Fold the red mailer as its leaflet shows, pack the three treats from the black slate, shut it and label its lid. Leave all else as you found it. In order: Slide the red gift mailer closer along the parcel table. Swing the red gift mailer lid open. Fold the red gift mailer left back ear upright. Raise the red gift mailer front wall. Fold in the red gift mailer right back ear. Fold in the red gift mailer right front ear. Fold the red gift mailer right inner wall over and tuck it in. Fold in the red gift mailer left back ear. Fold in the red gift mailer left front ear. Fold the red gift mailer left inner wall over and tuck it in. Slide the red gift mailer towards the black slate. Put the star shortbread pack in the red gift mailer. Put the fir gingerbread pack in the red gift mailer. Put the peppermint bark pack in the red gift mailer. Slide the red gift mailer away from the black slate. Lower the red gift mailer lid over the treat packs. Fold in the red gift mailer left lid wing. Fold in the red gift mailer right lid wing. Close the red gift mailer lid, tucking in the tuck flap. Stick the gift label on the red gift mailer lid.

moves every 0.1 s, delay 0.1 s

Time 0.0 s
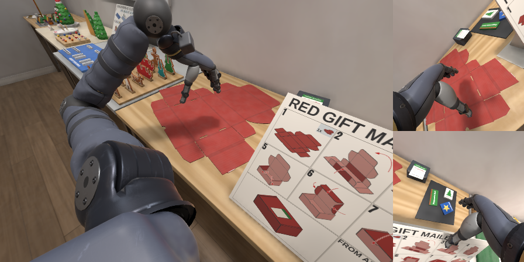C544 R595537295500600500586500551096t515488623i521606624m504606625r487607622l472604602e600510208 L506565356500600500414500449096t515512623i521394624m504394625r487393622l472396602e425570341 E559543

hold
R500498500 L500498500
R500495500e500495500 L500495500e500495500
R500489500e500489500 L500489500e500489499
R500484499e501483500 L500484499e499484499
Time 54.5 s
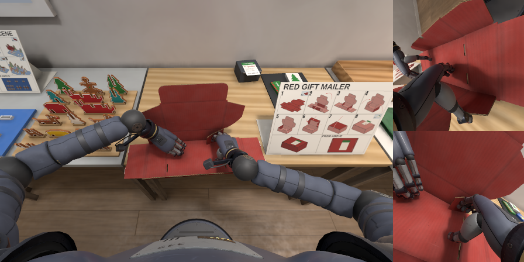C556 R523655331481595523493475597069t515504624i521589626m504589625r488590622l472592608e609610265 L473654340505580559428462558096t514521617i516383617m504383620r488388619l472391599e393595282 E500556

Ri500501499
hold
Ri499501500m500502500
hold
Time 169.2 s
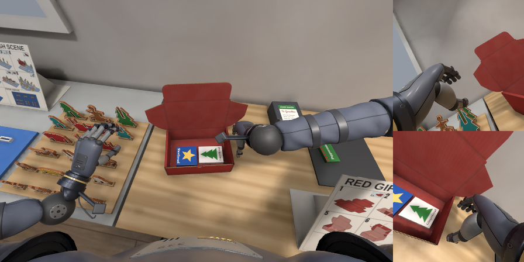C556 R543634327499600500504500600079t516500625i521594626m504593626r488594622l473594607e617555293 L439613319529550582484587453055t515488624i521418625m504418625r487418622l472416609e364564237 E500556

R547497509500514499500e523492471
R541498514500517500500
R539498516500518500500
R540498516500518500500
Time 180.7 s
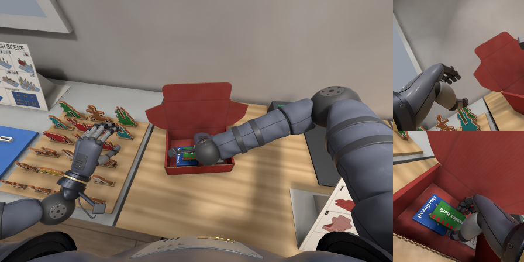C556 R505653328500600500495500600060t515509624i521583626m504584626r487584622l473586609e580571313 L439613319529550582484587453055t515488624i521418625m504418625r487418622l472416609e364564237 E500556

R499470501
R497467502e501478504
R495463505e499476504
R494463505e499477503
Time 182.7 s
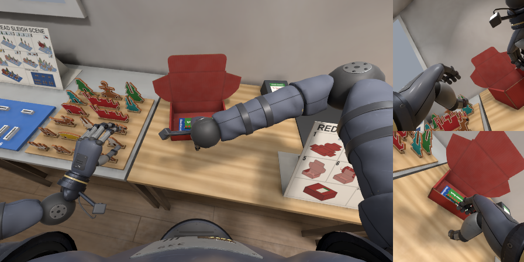C555 R503632330500600501495499600059t515510624i521583626m504584626r487584622l473586609e581559317 L439613319529550582484587453055t515488624i521418625m504418625r487418622l472416609e365564240 E500556

hold
hold
hold
hold
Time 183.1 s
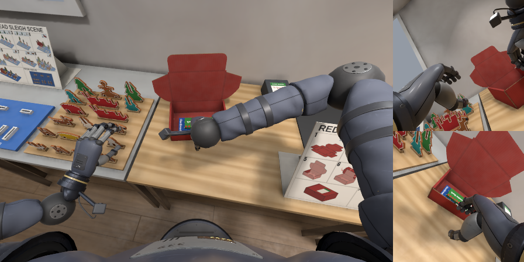C556 R503632329500600500495500600059t515510624i521583626m504584626r487584622l473586609e581558314 L439614319529550582484586452055t515488624i521418625m504418625r487418622l472416609e365564237 E500555

hold
hold
R501506521
R501512539
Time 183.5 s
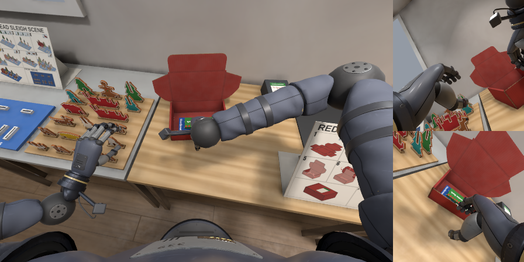C556 R503632330500600500495500600059t515510624i521583626m504584626r487584622l473586609e581558314 L439614319529550582484586452055t515488624i521418625m504418625r487418622l472416609e365564237 E500556

R501517538e497506500
R501521526e496509500
R501526512e496514499
R500528501e495516499
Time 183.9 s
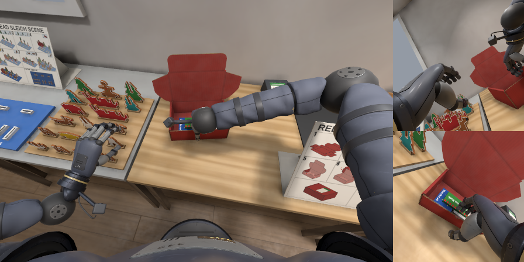C556 R504640345500600500495500600059t515510624i521583626m504584626r487584622l473586609e581561314 L439614319529550582484586452055t515488624i521418625m504418625r487418622l472416609e365564237 E500556

R500522494
R500513489
R500506482500501500500
R499502475
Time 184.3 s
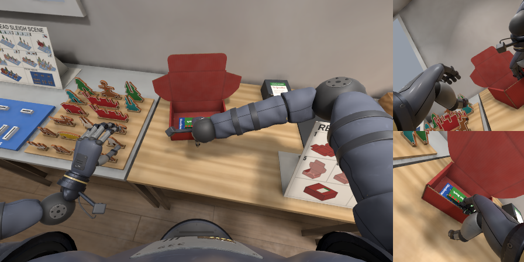C556 R503648341500600500495500600059t515510624i521583626m504584626r487584622l473586609e579567314 L439613319529550582484586452055t515488624i521418625m504418625r487418622l472416609e365564237 E500556

R498500471500501500500
R497500470500501500500e495504500
R497500471500501500500m500498500r500499500e493505500
R498500472500501500500m500498499e493506500
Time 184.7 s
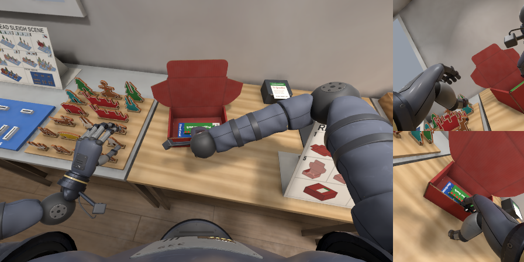C556 R502649330500600500497500600060t515510624i521585626m504585626r487585622l473586609e578570313 L439614319529550582484587453055t515488624i521418625m504418625r487418622l472416609e364564237 E500556

R498500471500501500500e493507500
R497500471500501500500i500498500
R497500471499501500500
R498500472499501500500
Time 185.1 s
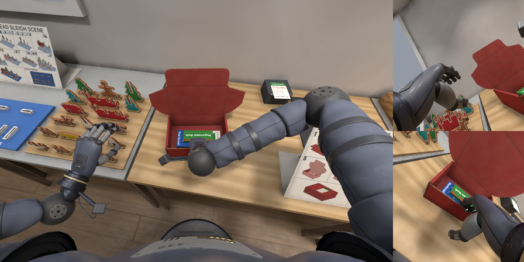C556 R501648318500600500499500600060t515510624i521584626m504584625r487585622l473586609e576572313 L439613319529550582484586452055t515488624i521418625m504418625r487418622l472416609e364564237 E500556

R498500472500501500500e488509499
R498500473
R499500483500501499500
R500500494m500498500
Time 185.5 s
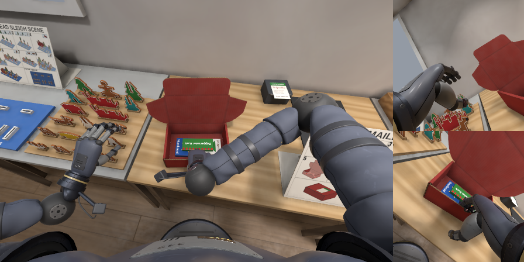C556 R501648306500600500500500600060t515510624i521584626m504584625r487584622l473586609e572577313 L439613319529550582484586452055t515488624i521418625m504418625r487418622l472416609e365564237 E500556

hold
R500500500
hold
Ri500500499
R500500499i500501500
Rm499499501
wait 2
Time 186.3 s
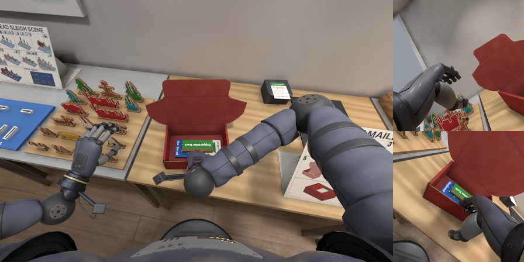C556 R500648306500600500500500600060t515510624i521584625m504584626r487584622l473586609e571577313 L439613319529550582484586452055t515488624i521418625m504418625r487418622l472416609e365564237 E500556

R501496505500499500500t500503500i500499500m500499500r500494500l500494500
R502490511t500507500i500496500m501498499
R502475511500499500500t500512499i500494500m501496499r500499500l499500500
R503465508499498501500t500499500i500499500m500499500r500503500e511474505 L503498502501499500500
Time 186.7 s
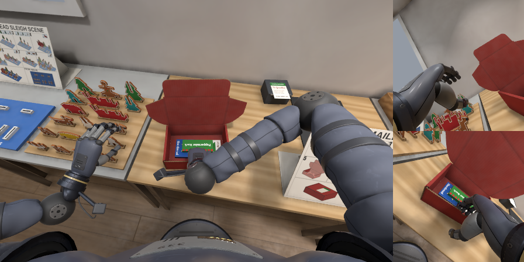C556 R501645309501600500499500600053t515514624i521582626m504582625r487579622l473581609e572576313 L439613319529550582484587453055t515488624i521418625m504418625r487418622l472416609e365564237 E500556

R510471511496493502500l500503500 L516490510506496499500
R518484517493487502500 L530481520511494497500
R523490520491483503500m500501500 L538477525513492497500
R524491520491482504500 L540476527512491497500
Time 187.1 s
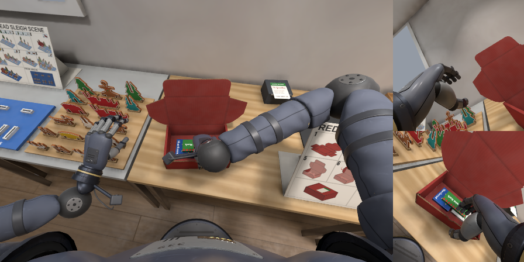C556 R506635314499600493486507599054t515512624i521582626m504581626r487582622l473585609e584564313 L448608325525540588489592461055t515488624i521418625m504418625r487418622l472416609e368576237 E500556

R523492519491483504500 L540475525510491498500
R522492519491483503500e536476482 L539474523507491499500
R521491519492483503500e529476484 L540474520502490499500
R521491519492483504500e523478485 L542474519497489500500e557548532
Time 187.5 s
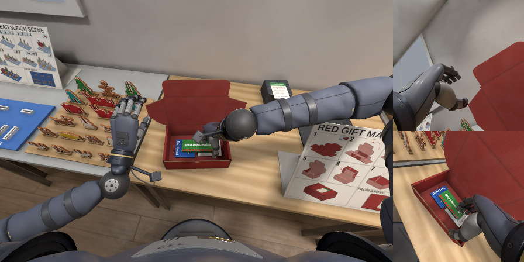C556 R516631322497598479460518590055t515512624i521582625m504582626r487582622l473585609e602554306 L464597336512528595496596472055t515488624i521418625m504418625r487418622l472416609e384605242 E500556

R520491514494485506500 L540476520493490500500e559539538
R517489509498488508500 L535480524490492501500
R513489499502492511500 L525489528488496501500
R509489491506496514500 L514499529487499501500
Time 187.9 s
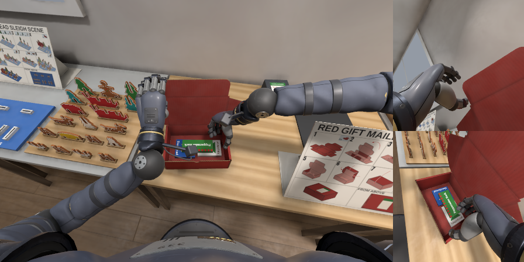C556 R523627326493596472442518579055t515512624i521582625m504582626r487582622l473585609e612547298 L479588345500539592501592461055t515488624i521418625m504418625r487418622l472416609e408621257 E500556

R507489485508498516500 L505511522488500500500
R507488484509499517500 L502519513493500500500
R507488483509499517500 L500518504503500500500
R506489484509499517500 L499513499513500500500
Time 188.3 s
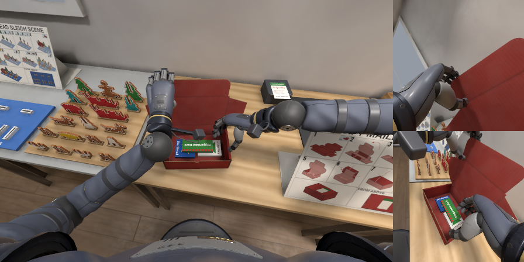C556 R526622321470594483438494578055t515512624i521582625m504582626r487582622l473585609e625552285 L482593353499551586501586449055t515488624i521418625m504418625r487418622l472416609e416622266 E500556

R506490484509499517500 L499509496518500500500
R506490484509500517500 L500508496519500500500
R506490485509500518500 L500508496518500500500i499503501
R506490485508499518500 L500508496518500501500
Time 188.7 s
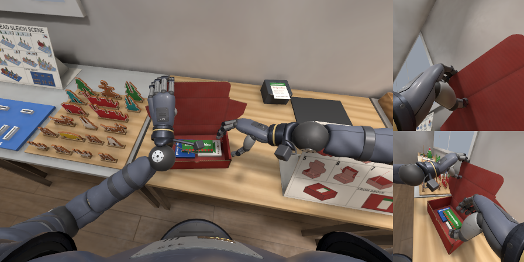C556 R528617315448585496442468575055t515512624i521582625m504582626r487582622l473585609e634558268 L482596353499527596501596473057t515488624i522414625m504418625r487418622l472416609e414624260 E500556

R506491487508499516500 L500507496517500501500i499507500
R505492489507500515500 L500507497517500500500t500498500i500503500r500502500l500502500
R506495494505502514500 L499508498517500500500t500492500i500505500m500502500l500503500
R508497501502506514500 L499508498518500501500t501487499i500508500m500503500
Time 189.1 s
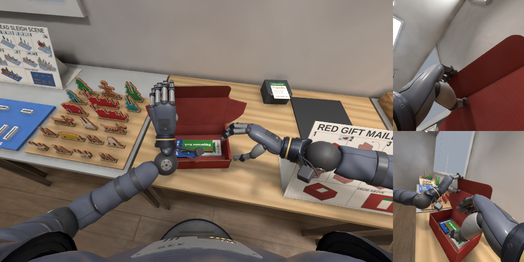C556 R529612310429570505452446569055t515512624i521582625m504582626r487582622l473585609e638564254 L482597351499503600501600497057t515487624i521411625m504418625r487419622l472417609e414624259 E500556

R511500508498510514500 L500510493516500501500t501486499
R512502514495513513500 L500513486513501500500t500492499i500508501
R512502517494514512500 L500515482502500500500t500501500i500506501m500501500
R511503517494514511500 L500516483490500500500t499512501m500501500r500499500l500499500e493502482
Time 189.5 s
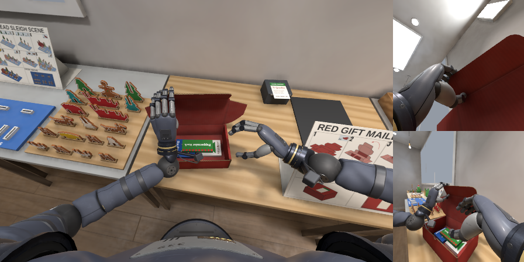C556 R534611314418556515474441577055t515512624i521582625m504582626r487582622l473585609e639568247 L482599346499483598500598517046t516475623i521409625m504418625r487420622l472419609e415623261 E500556

R512503518494515511500 L500515485483500500500t499513501i500511500m499500500r500498500l500497500e491502479
R512503518494515511500 L500515486481500501500i499512500r501498499
R512503517493515511500e497507503 L499514488481500500500i499513500
R511503517493514512500 L499513491481500500500i500511500
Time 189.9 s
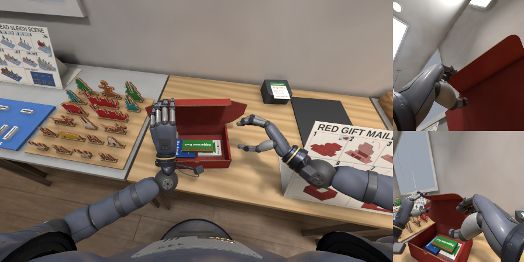C556 R539612322415543529501446584055t515512624i521582625m504582626r487582622l473585609e638572246 L483605339499506600500600494056t515488624i521415625m503417625r487416622l472416609e412624252 E500556

R511502517494514512500 L499514492481499500500i500508500m501501500r500501500
R511502517494515511500 L500515493481499500500i500508500r500502500
R511502517494515511500 L500517497481500500500m501502500
R511502517494514512500 L500518500481500500500m500503500
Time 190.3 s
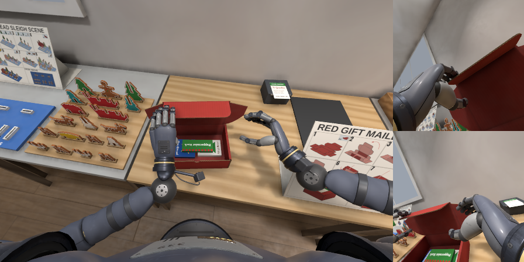C556 R544612329416532544528457586055t515512624i521582625m504582626r487582622l473585609e637575247 L482611335499532595501595468056t515488624i521418625m504416625r488417621l472416609e412626244 E500556

R511502517494514512500 L500519504483500500500
R511502518493515511500 L500520507486500500500
R510502518493515511500 L499516507491500500500m500505500
R510502517494514511500
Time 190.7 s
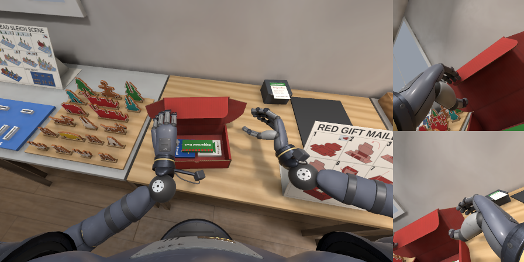C556 R549612337422523559553472580055t515512624i521582625m504582626r487582622l473585609e635581249 L482618336499551586501586449054t515488624i521421625m504418625r488418621l472416609e413627242 E500556

R510502517494514511500 Li500503500
R510501517494515512500 Li500501500
R510500517494515512500 Li500499500m500501499
R510501517494514511500 Li500498500
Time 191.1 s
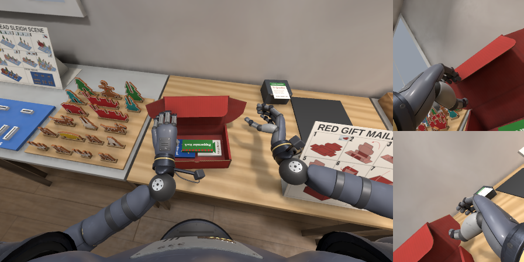C556 R554613345433516573572490568055t515512624i521582625m504582626r487582622l473585609e631587251 L482619337499553585501585447052t515488624i521423625m504420626r488418621l472416609e413627242 E500556

R507501512496510507500 Li500498500
R503501505498505503500 Li500499500m500499500
Li500499499
Li500499500
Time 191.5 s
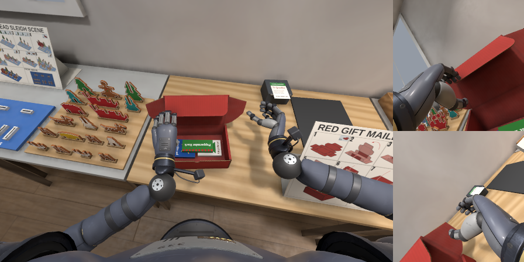C556 R557613349441514580580500559055t515512624i521582625m504582626r487582622l473585609e629591254 L482619337499553585501585447054t515488624i521420625m504419625r488418621l472416609e413627242 E500556

Li500499500
R499500500
L497495488502501500500i500499500m500500501
L493486470505501499500e483493484
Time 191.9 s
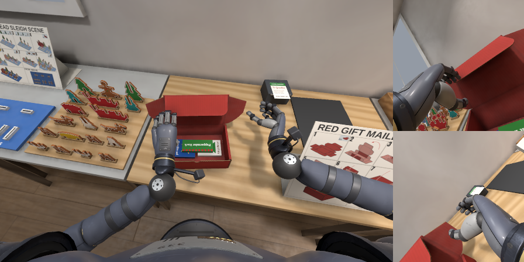C556 R557613349441514580580500560055t515512624i521582625m504582626r487582622l473585609e628591254 L482619336499553585500585447055t515488624i521419625m504418625r488418621l472416609e413627242 E500556

L489485468506505498500
L486490480505510497500
L484495492503514496500
L483499499502517494500
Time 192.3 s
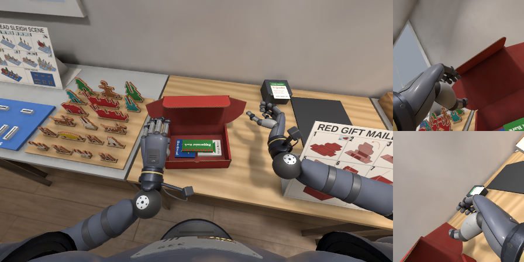C556 R557613349441514580580500560055t515512624i521582625m504582626r487582622l473585609e629591254 L478614326509546588498589454055t515488624i521418625m504418626r488418621l472416609e402621237 E500556

L483500502502518494500
L483500502502518495500
L483500502501518495500
L483500502501518494500
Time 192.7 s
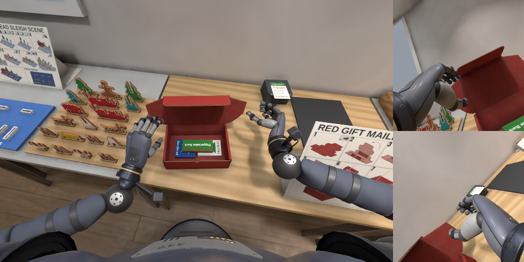C556 R557613349441514580580500560055t515512624i521582625m504582626r487582622l473585609e629591254 L472614326536542583493590457055t515488624i521418625m504418626r488418621l472416609e384605238 E500556

L484500502502518494500
L485500502502518494500
L485500502502518494500
L485500501501518494500
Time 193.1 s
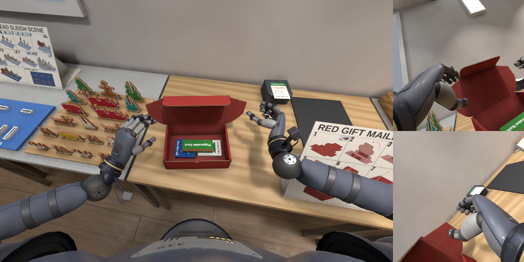C556 R557613349441514580580500560055t515512624i521582625m504582626r487582622l473585609e629591254 L466613327560536572490592463055t515488624i521418625m504418626r488418621l472416609e374591242 E500556

L486500502500516493500
L487500503499514492500
L489500505496508491500
L491500508492502489500
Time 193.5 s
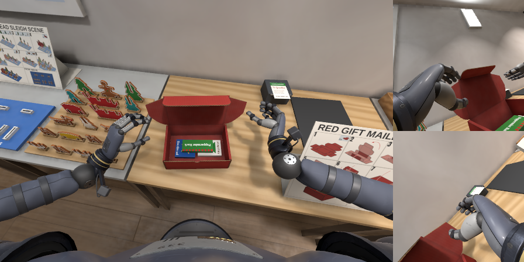C556 R557613349441514580580500560055t515512624i521582625m504582626r487582622l473585609e629591254 L460613327577529557491593465055t515488624i521418625m504418626r488418621l472416609e371584246 E500556

L493499510490497488500
L493499511488495487500
L494500511487494487500
L494501511487493487500
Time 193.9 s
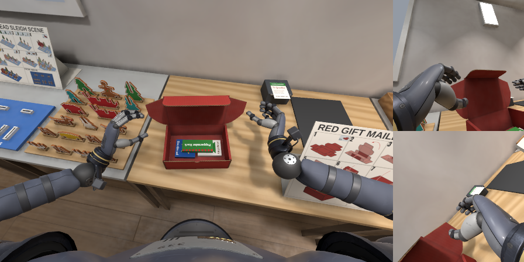C556 R557613349441514580580500560055t515512624i521582625m504582626r487582622l473585609e629591254 L457613331580523555509586450055t515488624i521418625m504418626r488418621l472416609e372585247 E500556

L494500511488493488500
L494500511488494488500
L494500511487494487500
L493500511487494487500e501502501
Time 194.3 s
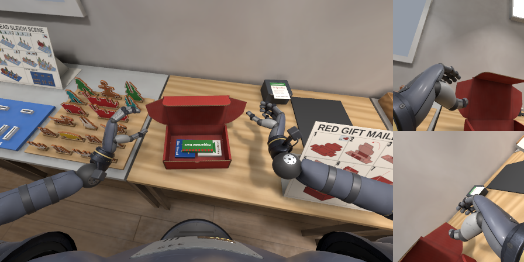C556 R557613349441514580580500560055t515512624i521582625m504582626r487582622l473585609e629591254 L454613336579519559529572437055t515488624i521418625m504418626r488418621l472416609e373588246 E500556

L493500511488494488500e501501501
L494500511488494488500e501502501
L494500511487493488500
L494500511487493488500
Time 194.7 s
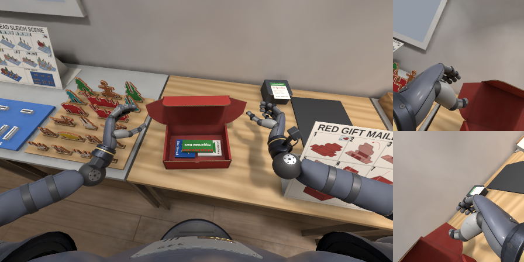C556 R557613349441514580580500560055t515512624i521582625m504582626r487582622l473585609e629591254 L451613341577516562547552429055t515488624i521418625m504418626r488418621l472416609e373588246 E500555

L494500511488494487500
L494500511488494487500
L493499512487494488500
L493499511487494488500
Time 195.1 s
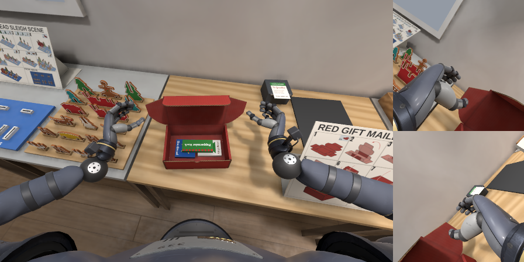C556 R557613349441514580580500560055t515512624i521582625m504582626r487582622l473585609e629591254 L449613346573514566562527426055t515488624i521418625m504418626r488418621l472416609e374590246 E500556

L494500511488494488500
L494500511488493488500
L495500508491495491500
L498500503
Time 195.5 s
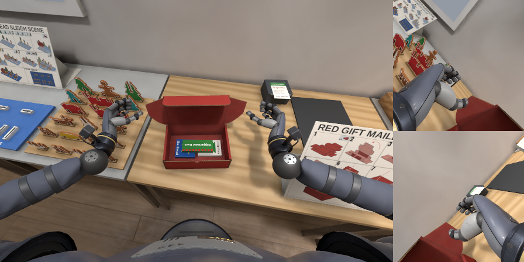C556 R557613349441514580580500560055t515512624i521582625m504582626r487582622l473585609e629591254 L446613351570514571571503430055t515488624i521418625m504418626r488418621l472416609e374590248 E500556

hold
hold
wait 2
R496500513500493500500t500505500i500495500m500495500r500495500l500496500 L514500507500499500500t500495500i500505500m500505500r500505500l500505500
R490500524500487500500i500498500m500498500l500495500 L527500513500498500500t501488499i500506500m500504499
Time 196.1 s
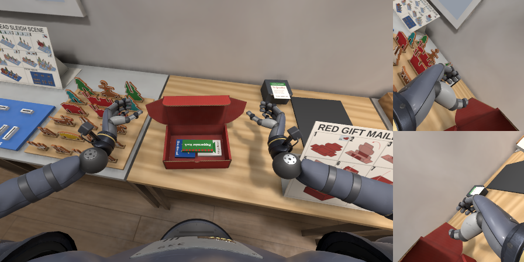C556 R557613349441514580580500560055t515512624i521582625m504582626r487582622l473585609e629591254 L446613352569514571571500430055t515488624i521418625m504418626r488418621l472416609e374589249 E500556

R484500522500490500500t500503500i500497500m500497500r500497500l500499500 L531500511499497500500t500497500i500503500m500503500r500502500
R478500512500497500500t500502500i500498500r500499500l500498500 L527500504499496500500t501490498i500506499m500504499r500501500
R473499503500503500500t500506499i500495499m500497499r500499500 L525499499500495500500t500503500i500500501m500501500
R472499499500505500500t500502500i500499500m500499500e480519516 L522500498500495500500i500499500
